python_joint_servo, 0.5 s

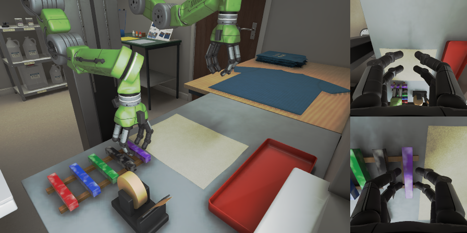R joints -5 -27 47 76 140 119 54, 403 -171 37, -1 0 -100, -1 100 0, 29, tips 18 -23 147, 18 22 147, -18 22 147, -18 -22 147. L joints -4 -23 84 54 116 152 -60, 472 170 224, 0 0 -100, 100 0 0, 23, tips 18 20 147, 18 -19 146, -18 -19 146, -18 19 146. Torso joints 802. Base. Camera 849 -459 425, -60 64 -48, 72 69 1
right.servo_j([-0.086, -0.470, 0.824, 1.325, 2.436, 2.072, 0.943])
right.gripper.move(0.029)
right.move_thumb(0.018, -0.023, 0.147)
right.move_index(0.018, 0.022, 0.147)
right.move_middle(-0.018, 0.022, 0.147)
right.move_ring(-0.018, -0.022, 0.147)
left.servo_j([-0.069, -0.408, 1.469, 0.936, 2.028, 2.661, -1.050])
left.gripper.move(0.023)
left.move_thumb(0.018, 0.020, 0.147)
left.move_index(0.018, -0.019, 0.146)
left.move_middle(-0.018, -0.019, 0.146)
left.move_ring(-0.018, 0.019, 0.146)
torso.move(0.802)
base.move(0.000, 0.000, 0.000)

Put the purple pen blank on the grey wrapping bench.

right.servo_j([-0.086, -0.462, 0.799, 1.322, 2.457, 2.035, 0.963])
right.move_thumb(0.018, -0.022, 0.147)
left.servo_j([-0.069, -0.407, 1.468, 0.935, 2.028, 2.661, -1.050])
left.gripper.move(0.024)
left.move_index(0.018, -0.020, 0.146)
left.move_middle(-0.018, -0.020, 0.146)
left.move_ring(-0.018, 0.020, 0.146)
